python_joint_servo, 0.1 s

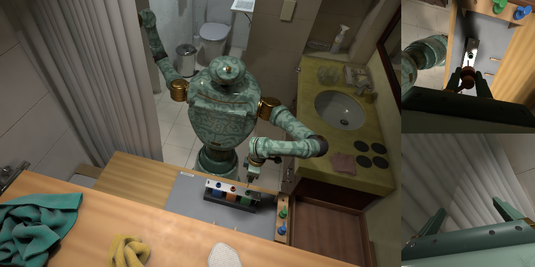R joints 101 140 -13 111 -97 77 14, 108 -548 674, 87 -48 14, -41 -84 -35, 110. L joints 111 47 -79 108 -127 136 103, 450 218 280, 0 1 -100, 100 0 0, 32. Torso joints 300. Base. Camera 1043 144 1213, -62 -17 -76, -28 96 2
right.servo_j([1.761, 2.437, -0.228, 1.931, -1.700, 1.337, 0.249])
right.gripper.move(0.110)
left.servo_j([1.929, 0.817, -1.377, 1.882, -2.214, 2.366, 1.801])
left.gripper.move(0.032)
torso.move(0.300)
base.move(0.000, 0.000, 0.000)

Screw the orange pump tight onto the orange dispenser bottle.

right.servo_j([1.761, 2.438, -0.227, 1.931, -1.699, 1.337, 0.249])
left.servo_j([1.873, 0.696, -1.323, 1.850, -2.256, 2.381, 2.094])
left.gripper.move(0.027)
